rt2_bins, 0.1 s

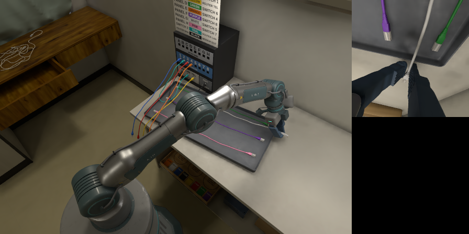R 772 -289 793, 4 -40 -92, 100 9 0, 10. Base. Camera 61 -424 1681, 40 50 -77, 70 -71 -9

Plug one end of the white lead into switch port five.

0 127 130 141 127 128 129 255 128 128 128
